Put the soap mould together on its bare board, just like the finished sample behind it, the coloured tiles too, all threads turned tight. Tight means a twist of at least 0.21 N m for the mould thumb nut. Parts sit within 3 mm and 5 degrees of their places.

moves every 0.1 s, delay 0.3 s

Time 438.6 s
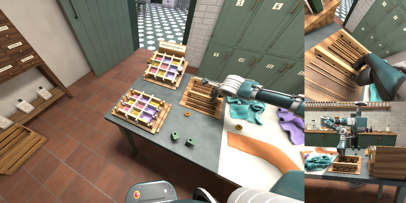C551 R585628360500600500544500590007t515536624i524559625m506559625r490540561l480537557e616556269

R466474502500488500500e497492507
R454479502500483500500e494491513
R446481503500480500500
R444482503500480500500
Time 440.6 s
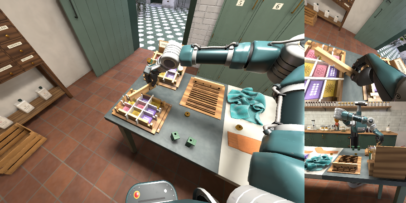C551 R487605365500600501428500569007t515536624i524559625m506559625r490540561l480537557e579540310

R454505502500483501500
R465509501501487500500
R479514500501492500500
R490515499
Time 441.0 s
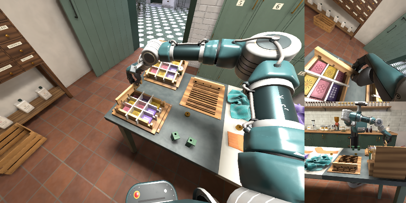C551 R469606366500600501414499551007t515536624i524559625m506559625r490540561l480537557e564544318

R497512499500499501500
R499505499
R499501498
R499500498
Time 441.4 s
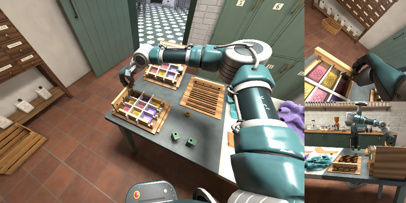C551 R463612367499600501410499544007t515536624i524559625m506559625r490540561l480537557e559549320

hold
R499500499
hold
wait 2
R500503499498500501500
